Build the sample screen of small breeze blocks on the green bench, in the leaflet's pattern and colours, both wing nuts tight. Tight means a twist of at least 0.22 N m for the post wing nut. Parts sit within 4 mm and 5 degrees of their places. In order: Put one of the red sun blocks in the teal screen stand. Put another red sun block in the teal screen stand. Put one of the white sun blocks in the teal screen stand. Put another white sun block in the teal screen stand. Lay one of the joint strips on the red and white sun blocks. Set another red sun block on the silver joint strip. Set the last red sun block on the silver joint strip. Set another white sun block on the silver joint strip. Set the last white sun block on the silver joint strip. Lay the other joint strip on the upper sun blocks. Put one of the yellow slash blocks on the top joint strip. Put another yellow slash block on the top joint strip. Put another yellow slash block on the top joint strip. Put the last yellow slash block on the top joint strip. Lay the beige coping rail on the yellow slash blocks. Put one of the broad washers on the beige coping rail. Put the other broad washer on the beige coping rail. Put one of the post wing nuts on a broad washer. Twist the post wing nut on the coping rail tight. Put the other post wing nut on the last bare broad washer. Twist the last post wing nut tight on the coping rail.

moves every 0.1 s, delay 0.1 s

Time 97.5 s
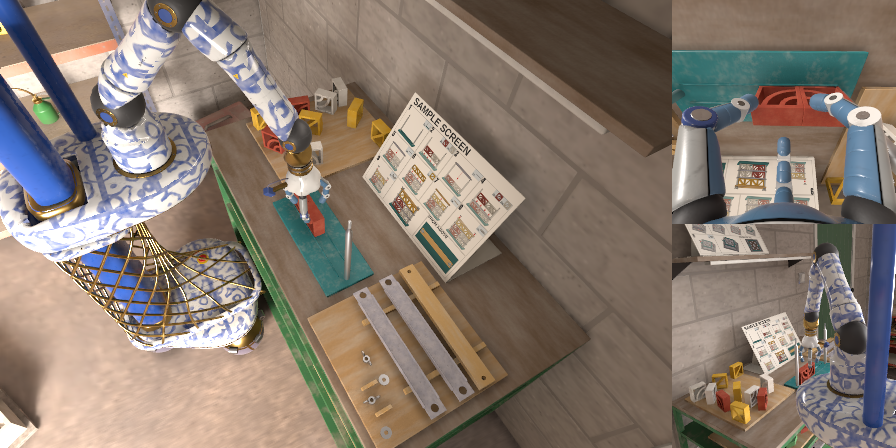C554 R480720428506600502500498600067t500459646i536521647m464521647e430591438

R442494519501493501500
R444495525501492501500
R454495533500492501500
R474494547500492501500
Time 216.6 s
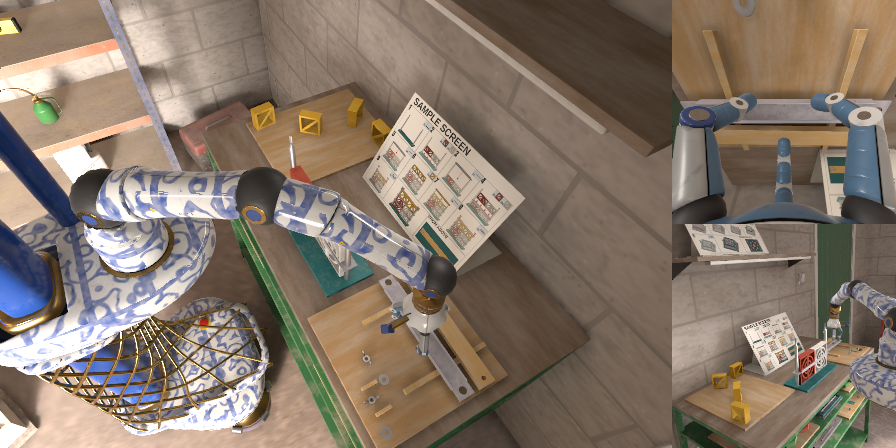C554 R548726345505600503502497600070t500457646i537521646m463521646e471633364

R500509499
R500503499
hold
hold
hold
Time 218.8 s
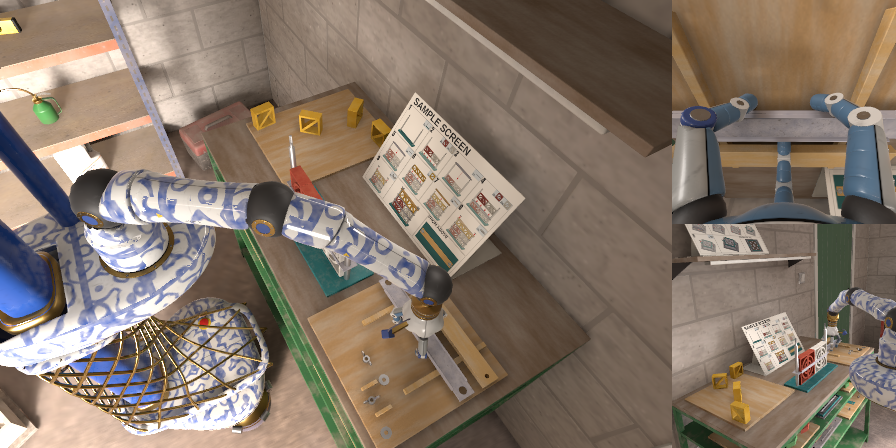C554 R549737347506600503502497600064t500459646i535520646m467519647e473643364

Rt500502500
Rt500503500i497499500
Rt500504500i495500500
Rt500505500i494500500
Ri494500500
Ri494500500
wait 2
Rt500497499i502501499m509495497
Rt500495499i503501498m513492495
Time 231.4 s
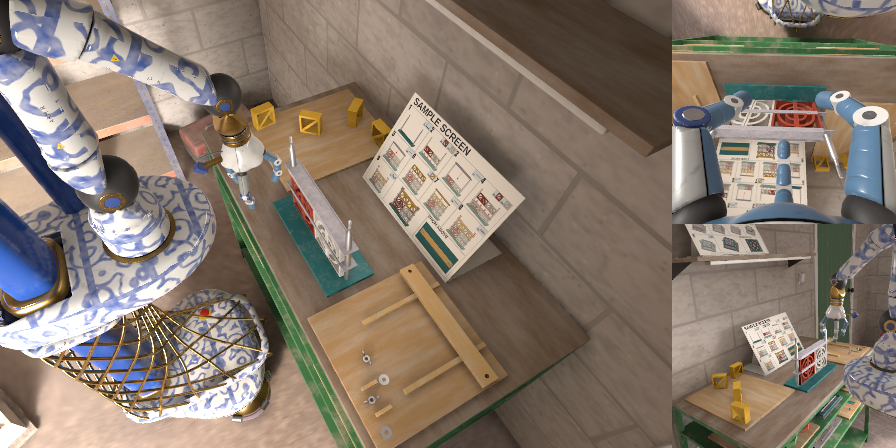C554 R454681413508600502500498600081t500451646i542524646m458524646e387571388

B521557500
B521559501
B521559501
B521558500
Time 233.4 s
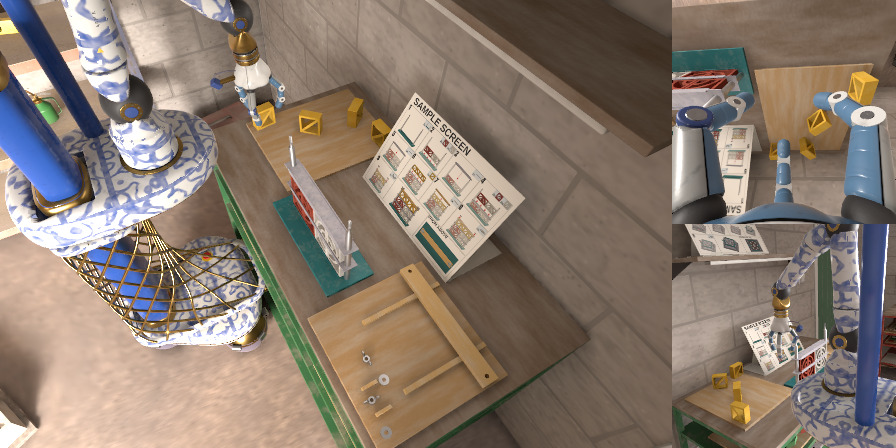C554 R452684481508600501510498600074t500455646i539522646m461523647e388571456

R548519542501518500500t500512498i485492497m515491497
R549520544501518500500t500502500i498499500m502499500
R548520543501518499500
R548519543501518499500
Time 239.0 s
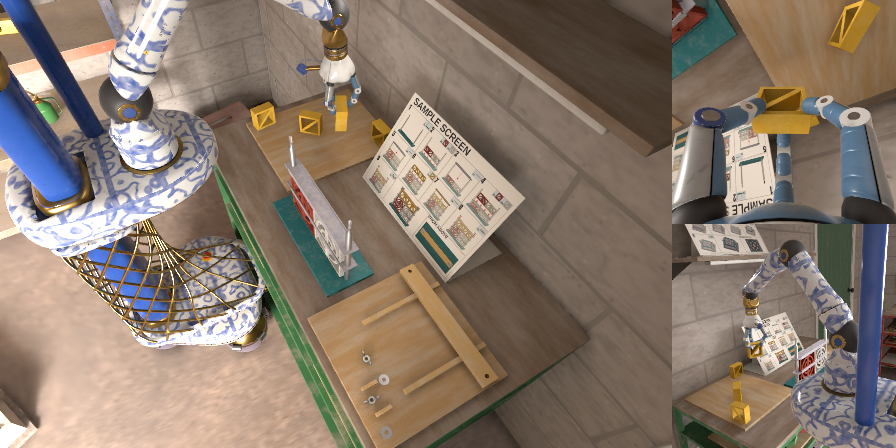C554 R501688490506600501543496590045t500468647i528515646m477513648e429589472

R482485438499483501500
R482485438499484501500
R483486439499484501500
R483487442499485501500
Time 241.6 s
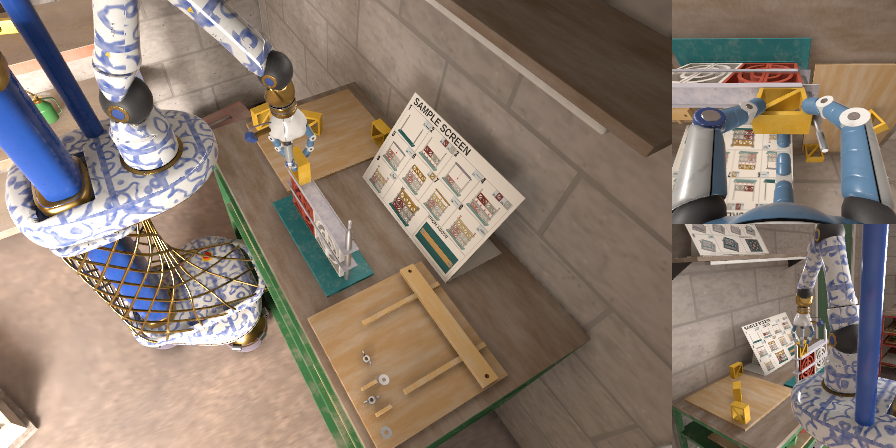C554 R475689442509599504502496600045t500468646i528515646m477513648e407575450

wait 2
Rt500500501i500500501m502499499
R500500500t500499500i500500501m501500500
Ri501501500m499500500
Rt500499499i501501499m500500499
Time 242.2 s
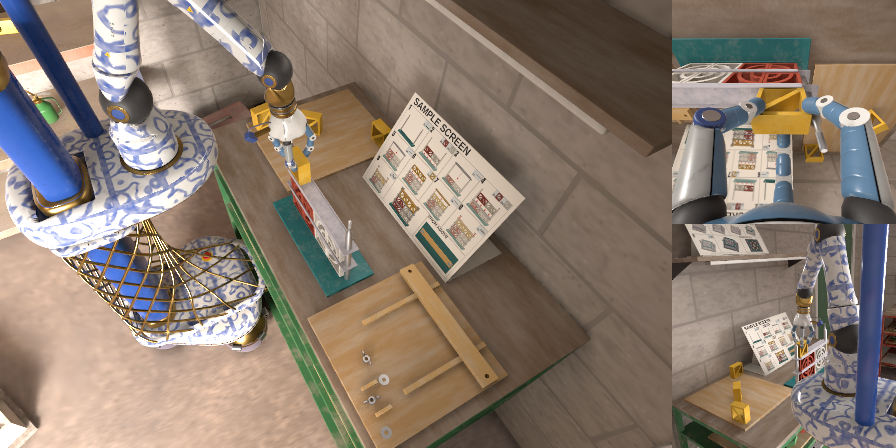C554 R475689442509599504502496600047t500467647i528515647m475514649e407575450

Rt500498499i502502499m499501499
Rt500497500i503502500m498501500
Rt500491500i507505500m491506499
Ri507505501m489507499
R500500500t500496500i504503500m492505498
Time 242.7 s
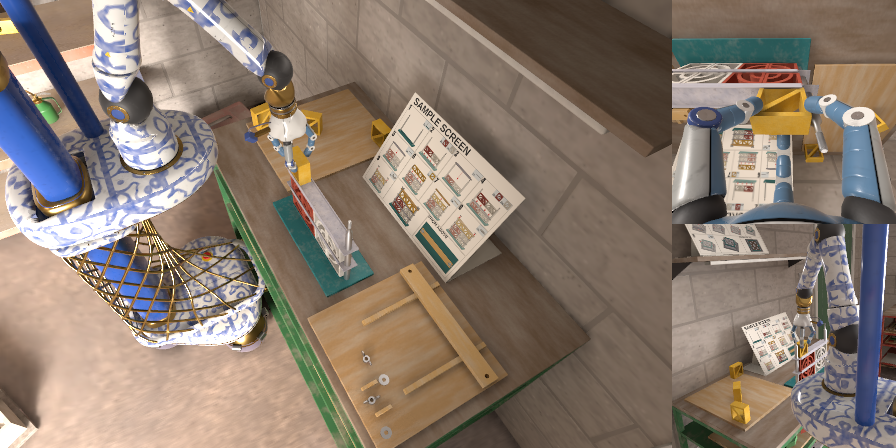C554 R475689442509600504502496600055t500463646i532518646m472516648e407575450

R500498500i501501500
R500490500
R499482503500502499500
R494486516500507500500m501500500
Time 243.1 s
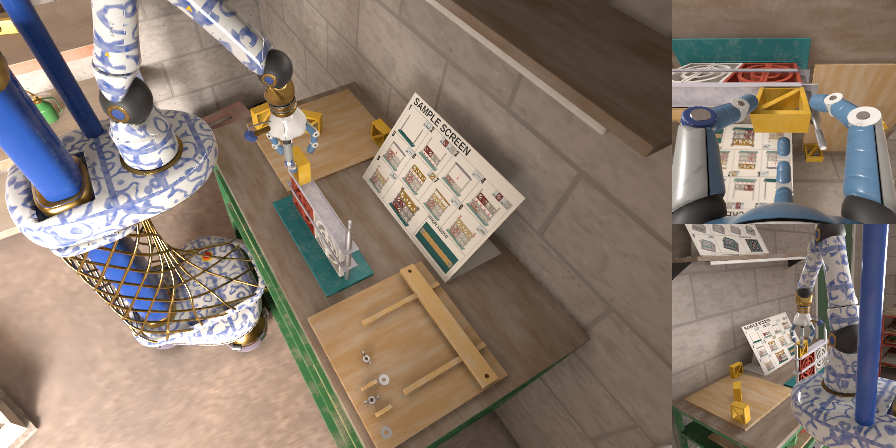C554 R475687442509599504502496600067t500459646i536521646m464521646e406575450

R489495531500513501500
R484503544500519501500
R480508552500523500500
R479509556500524500500
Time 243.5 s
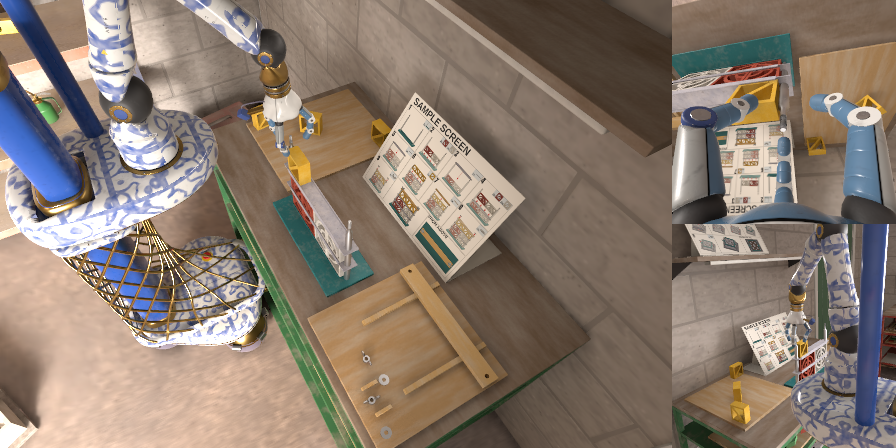C554 R470684455509600502521496598066t500459646i536521646m465521646e399573453

R479510557501525501500
R479510557502525501500
R479510557502525501500
R479510558501525501500
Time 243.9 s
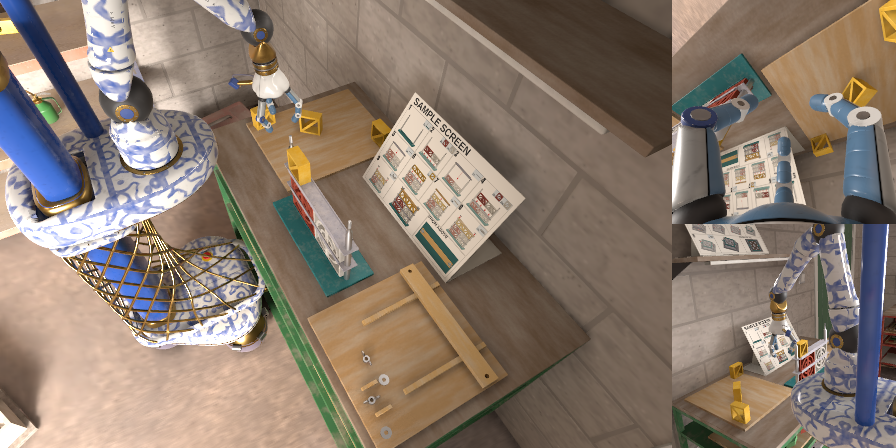C554 R460689480509600498555496583066t500459646i536521646m465521646e397573459

R479511558501525501500
R479515557502525501500
R480518556502525501500
R481522555502526501500
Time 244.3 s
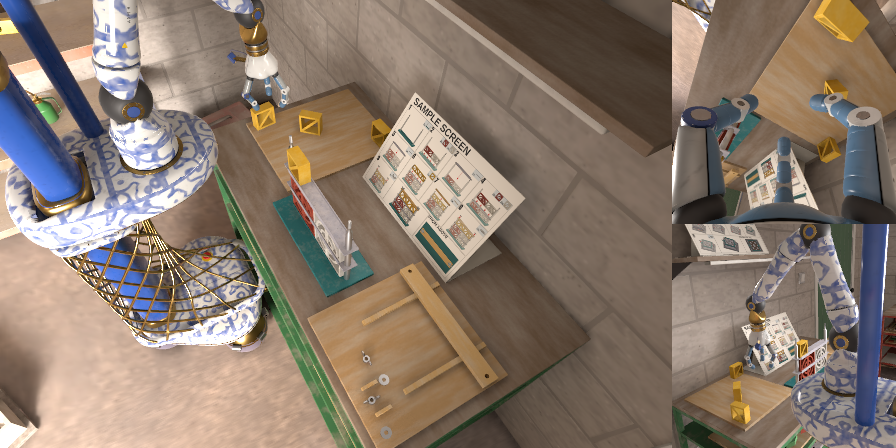C554 R450694505507600496583497556066t500459646i536521646m465521646e402575469

R481526553502525500500
R482526549502523500500
R484525542502521500500
R490526529502515500500
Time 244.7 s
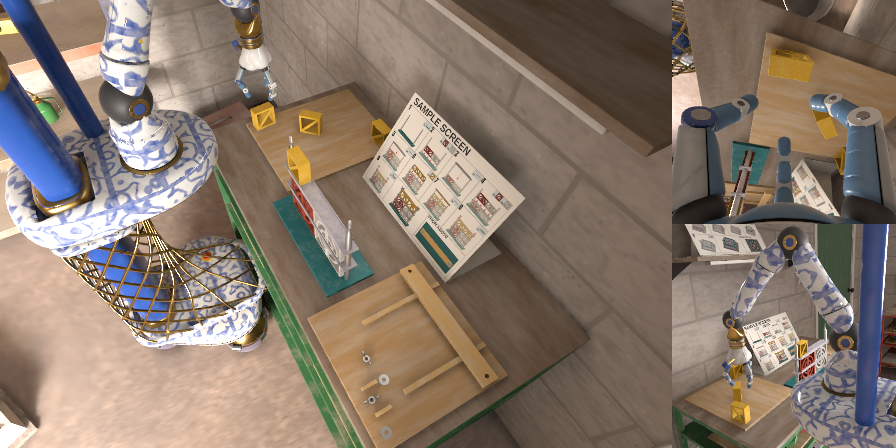C554 R442705528504600495597497522066t500459646i536521646m465521646e407583486

R495527515501507500500
R499523506501503500500
R500517501
R500508499
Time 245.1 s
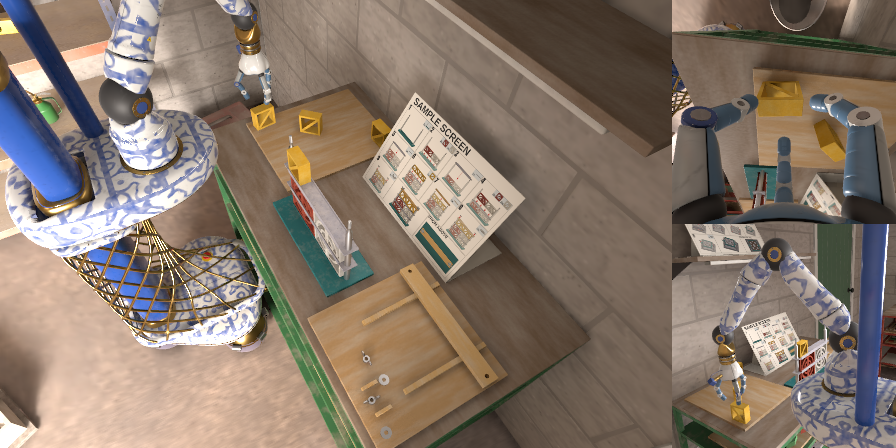C554 R438716536503600495600497507066t500459646i536521646m465521646e409590497

hold
R501500500
hold
R500500500
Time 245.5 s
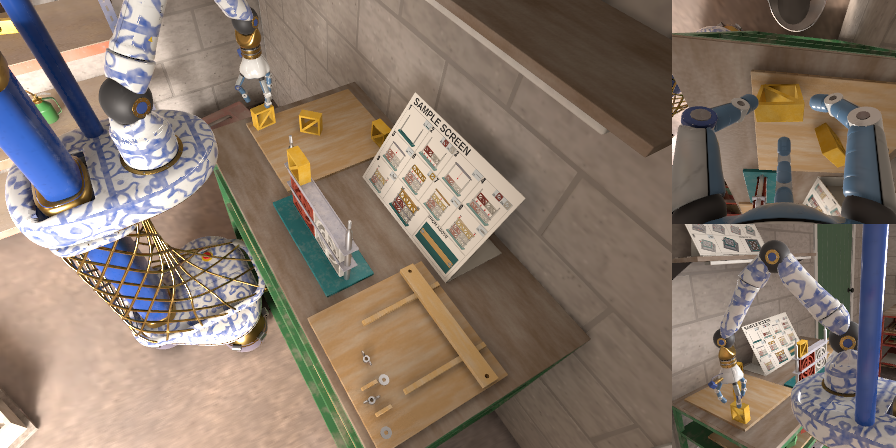C554 R438718536503600495600497507066t500459646i536521646m465521646e410591498

hold
hold
hold
R499506497500499500500
R499511495
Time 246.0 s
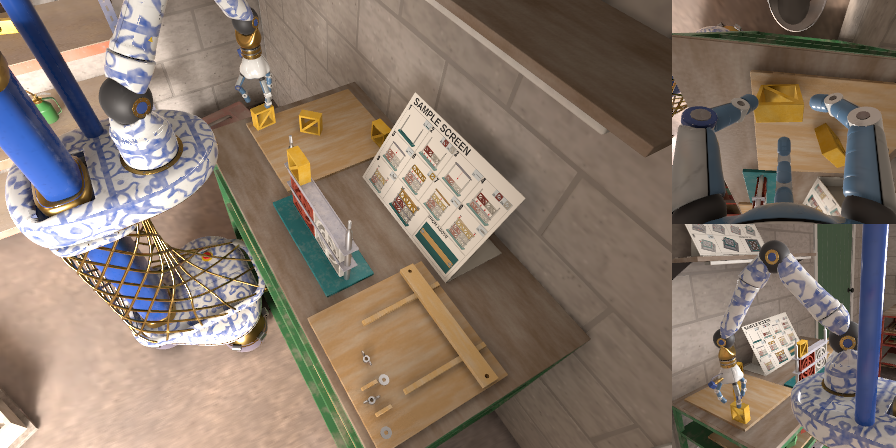C554 R438718536504600495600497507066t500459646i536521646m465521646e410591498

R499512496500499500500
R499512498
R500510499
R500508500
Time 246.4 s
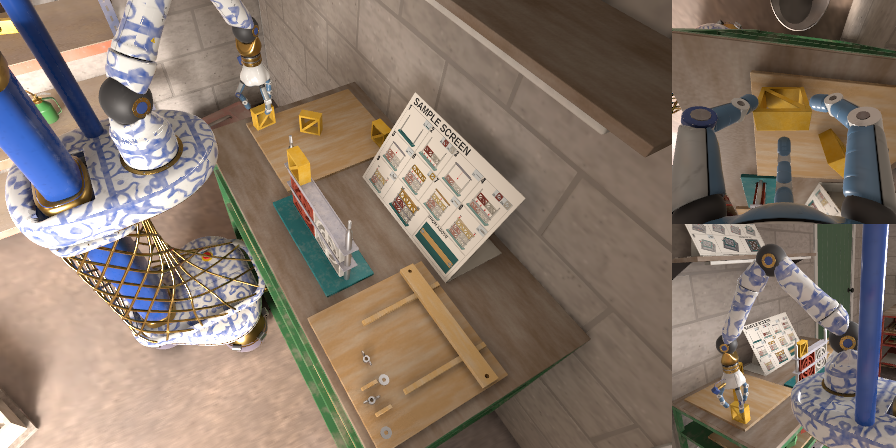C554 R438724535503600495600497509066t500459646i536521646m465521646e412593500

R500505500
hold
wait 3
Rt500509500i492495500m509494501
hold
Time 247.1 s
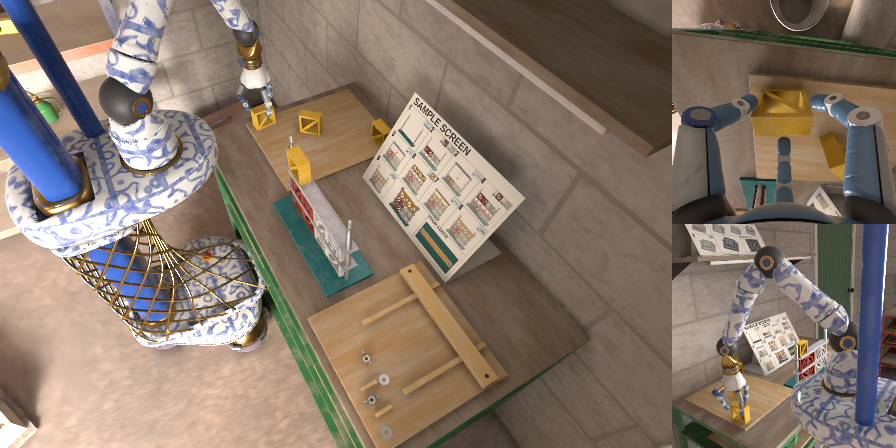C554 R438726535504600495600497509066t500459646i536521646m465521646e412594501

Rm510494500
Rm510494499
hold
Rm511494499
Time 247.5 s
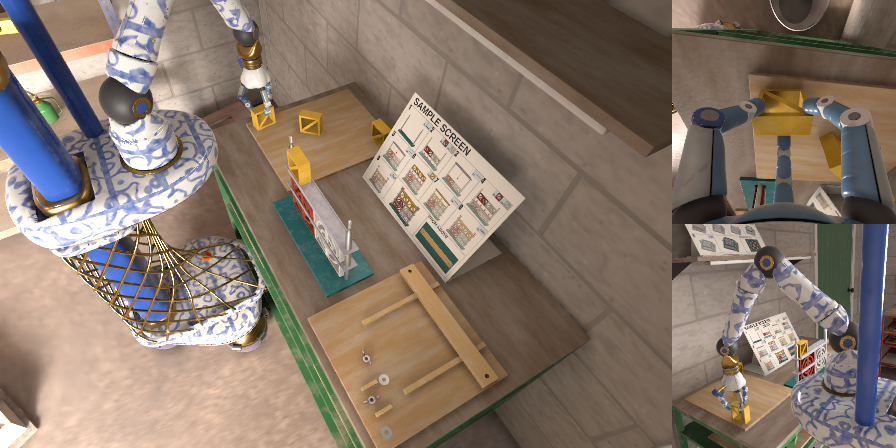C554 R438726535504600495600497509047t500467646i528516646m474515647e412594501

Rt500501501i498501501m512494498
Rt500502501i497501501m513494497
Rt500503501i495502501m515492495
Rt500504499i493503499m516491493
Rt500505498i492503498
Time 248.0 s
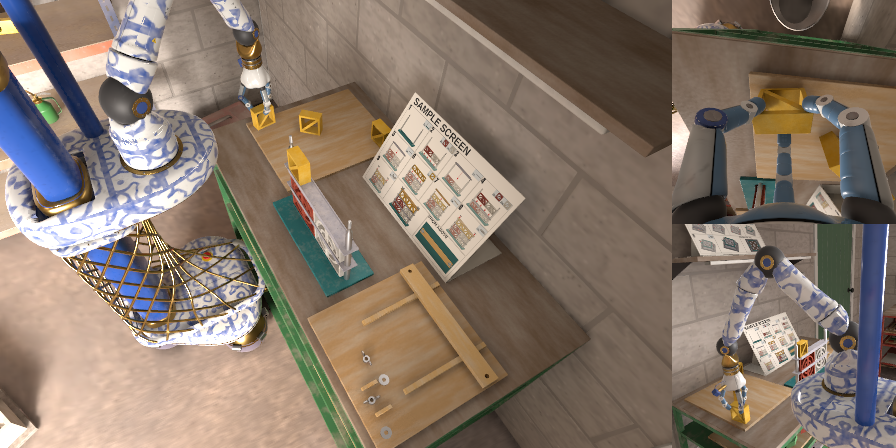C554 R438725535504600495600497509045t500467648i529515648m477513648e412594501

hold
R500499500
R500489500
R500477500
R500462499
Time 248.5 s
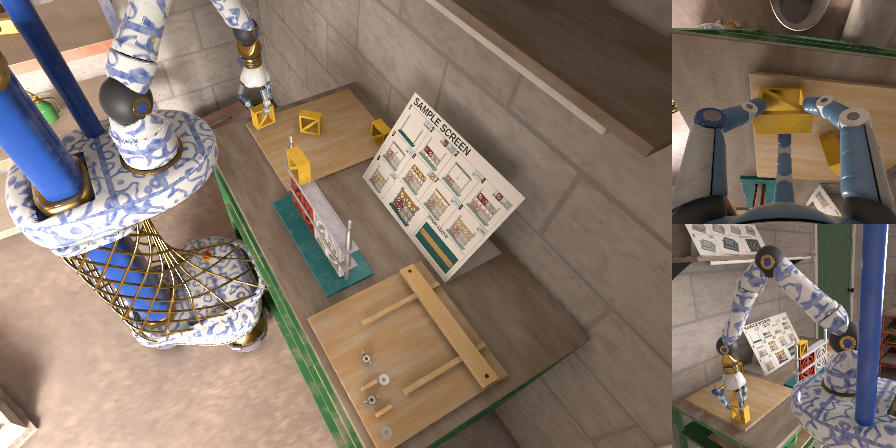C554 R438724535504600495600497509045t500468647i529516647m477514648e412593500

R500451497500499501500
R502450486500495501500
R504456471500491500500
R506469455499486500500
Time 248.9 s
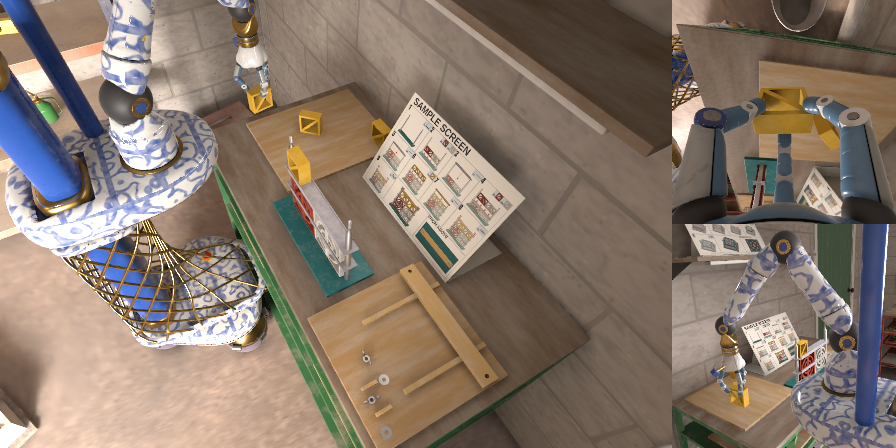C554 R438705532503600496599497512045t500468647i529516647m477514648e406583488

R508482443499481500500
R509488437499480501500
R508489436499480501500
R508490436499479500500
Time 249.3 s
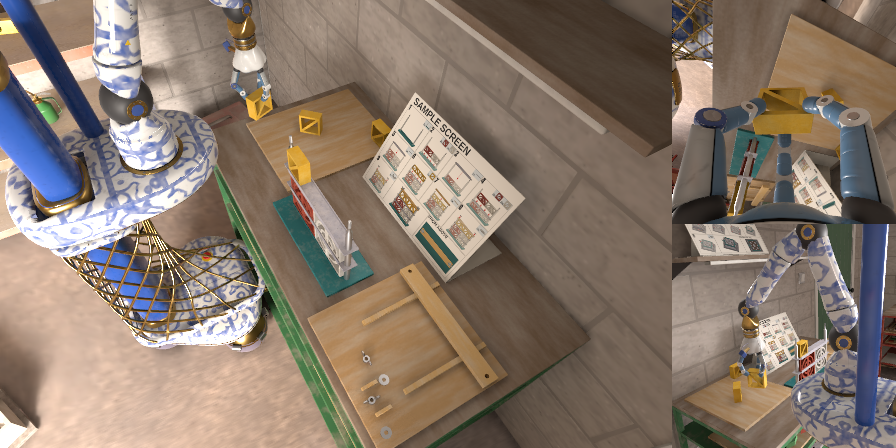C554 R442695509505600498593497537045t500468647i529516647m477514648e399575469

R508489437498479500500
R508489436498480500500
R508489436499480500500
R507489436499480500500
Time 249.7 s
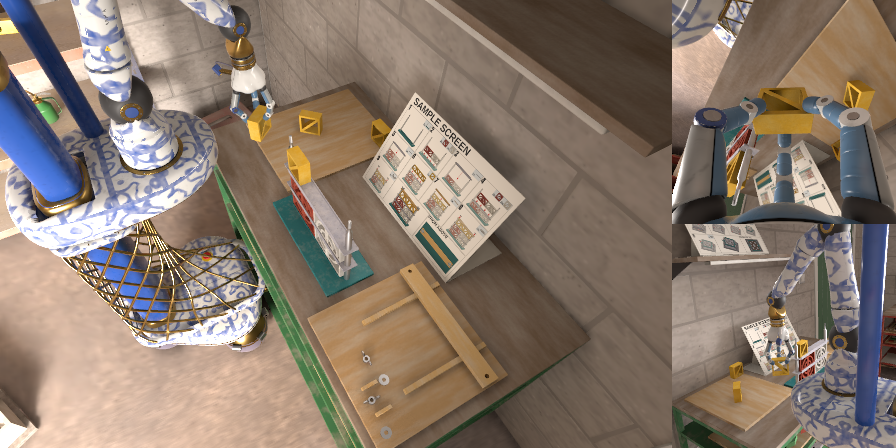C554 R446690481506600499577496564045t500468647i529516647m477514648e389571457

R506489436498479500500
R506490436498479500500
R509489437498479500500
R520489441498479500500
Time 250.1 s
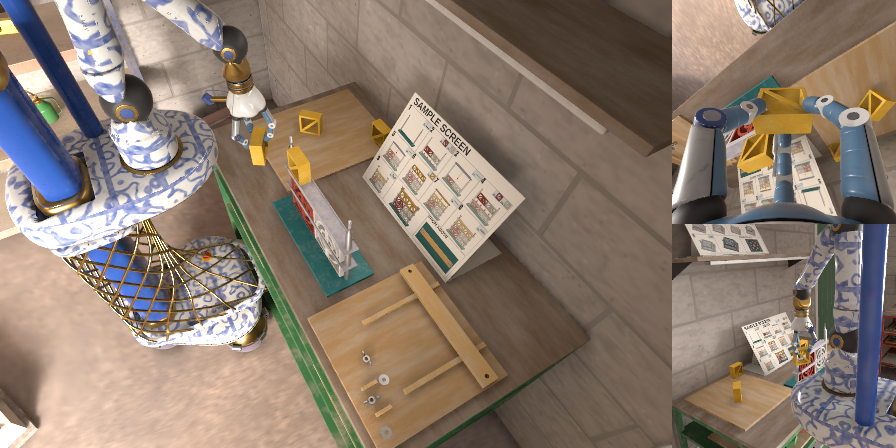C554 R449685453506600501553496585045t500468647i529516647m477514648e383571451

R532489447498479501500
R542490452498479501500
R545491458499480500500
R542494468499484499500
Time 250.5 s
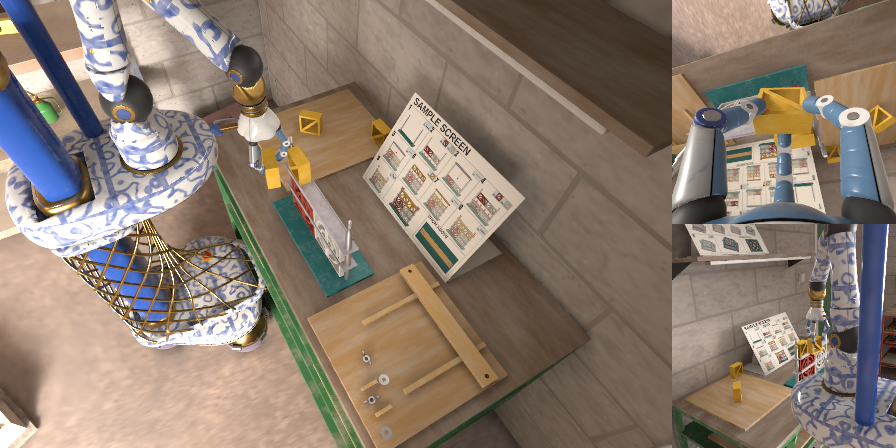C554 R462681430505600503523496597045t500468647i529516647m477514648e395572451

R538499479499488499500
R533505494499492499500
R527511506
R520511510
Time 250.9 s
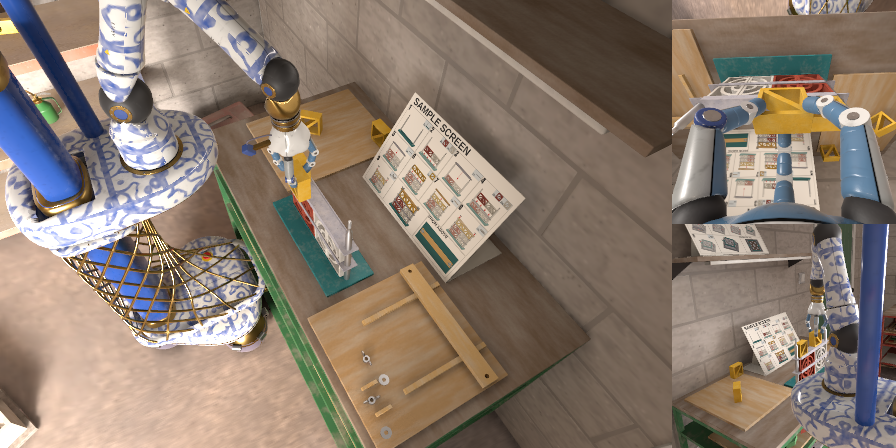C554 R479680421504600504503496600045t500468647i529516647m477514648e412577450

R513509508
R507504504
R502501501
hold
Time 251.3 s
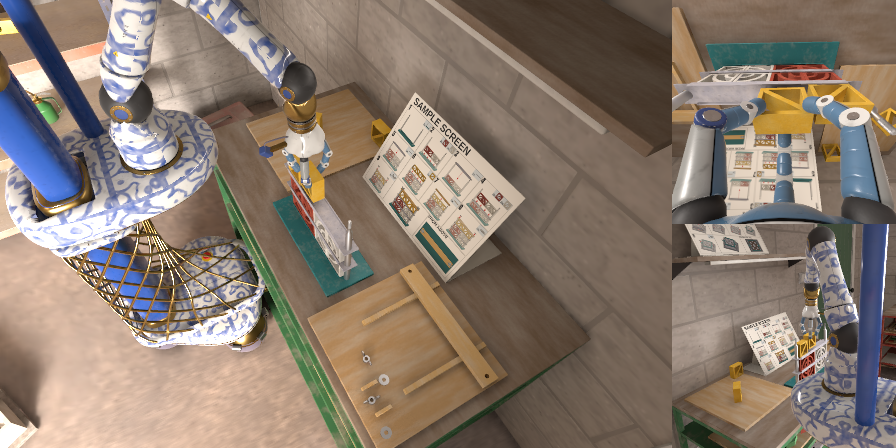C554 R485684425505600503503497600045t500468647i529516647m477514648e418580451

hold
R500499500
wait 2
R498504503501500500500
R496508506502500500500
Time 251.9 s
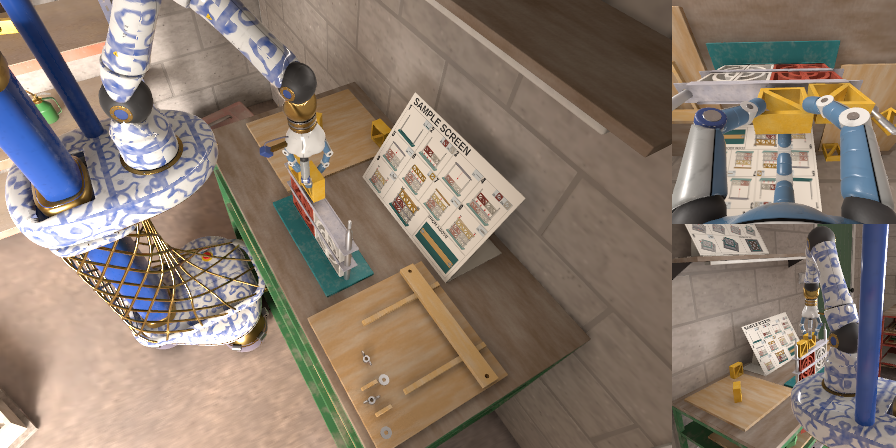C554 R485684425505600503503497600045t500468647i529516647m477514648e418580451

R497507505
R498506502
R499506501
R500505501
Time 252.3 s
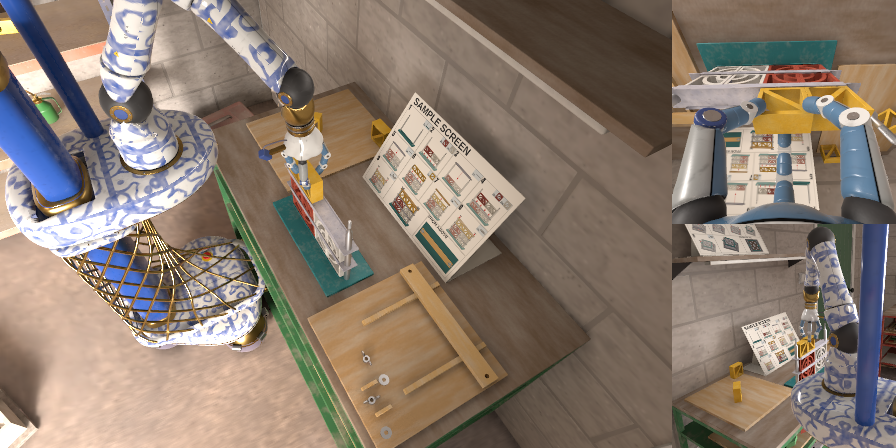C554 R484688427505600505503495600045t500468647i529516647m477514648e419580451

R500503500
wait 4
R500501500t500499500i499500500m502499499
Rt500500501i499500500m501500500
Rt500499500i501501500m499500500
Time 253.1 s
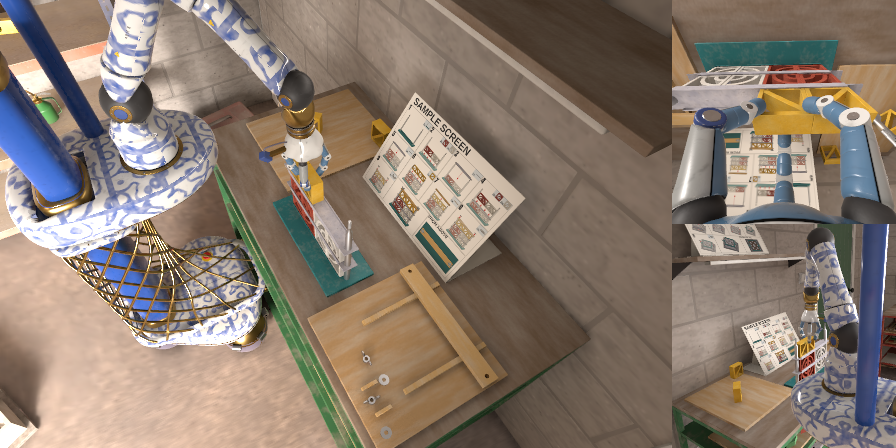C554 R484689427505600505503495600046t500468647i529516647m476515649e419581451

Rt500499500i502501500m499500500
Rt500497500i502502500m499501500
Rt500497500i503502500m499501500
Rt500491499i506504499m491505498
Rt500491500i507505500m489506498
Rt500495500i504503500
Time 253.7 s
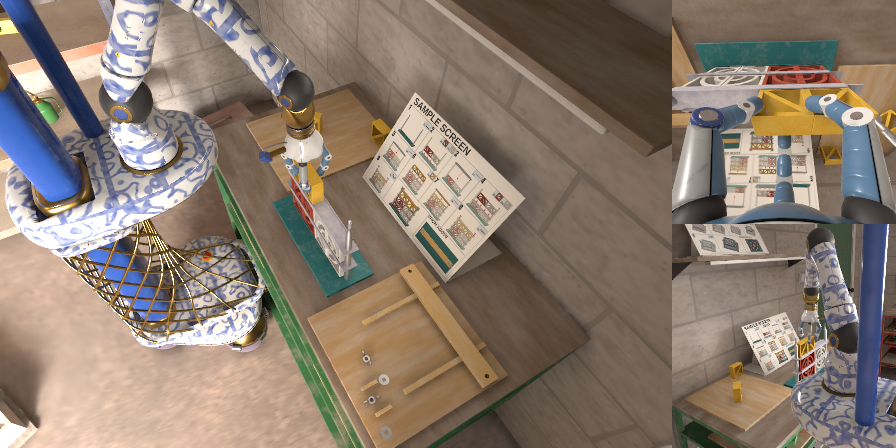C554 R484689427505600505503495600055t500463647i533518647m473516649e419581451

Ri500501500m495502499
R500498500t500501500
R500489501
R502480504
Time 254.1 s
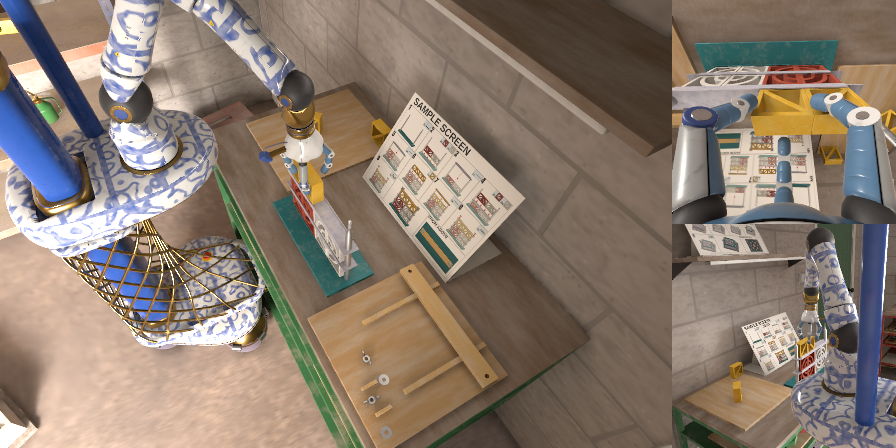C554 R484689427505600505503495600067t500458647i536521647m464521647e419581451

R510486518
R520498533500500500500m501500500
R529506546
R533509553500499500500
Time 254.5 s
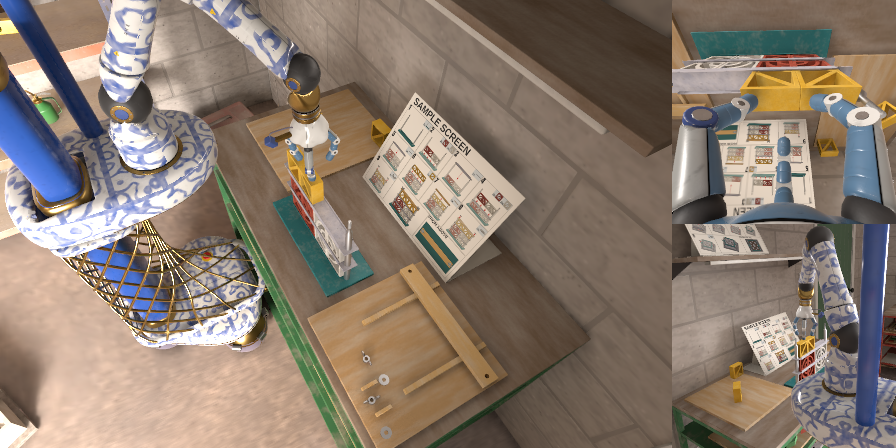C554 R488684435505600505503495600067t500458647i536521647m464521647e419580454

R534511556e523516525
R534511557500499499500
R534511558499498499500
R534512557
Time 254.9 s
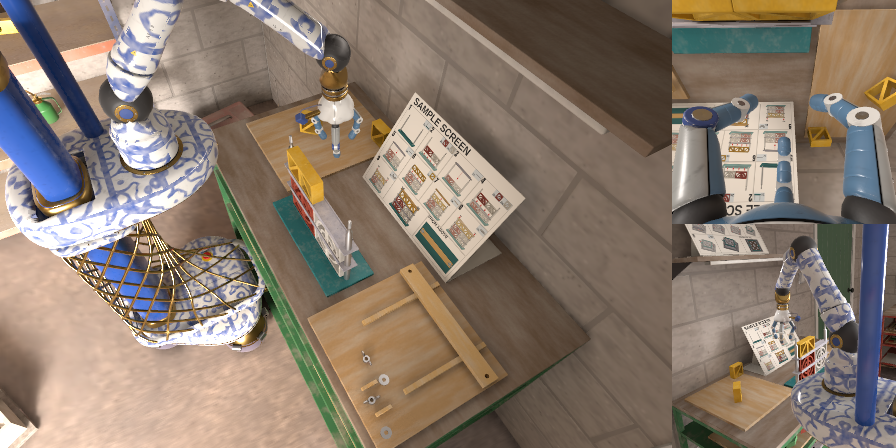C554 R503688459505600504502496600067t500458647i536521647m465521647e429587464

R534514555500499499500
R534517555500499499500
R533522554500499499500
R532527553500498499500
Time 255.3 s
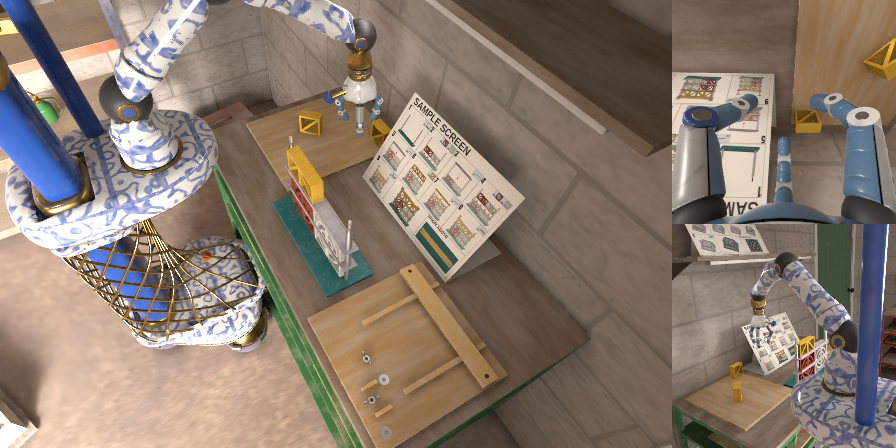C554 R518694484504600503500497600067t500458647i536521647m465521647e440601475

R530529549
R527529544
R519530531501499499500
R512531518
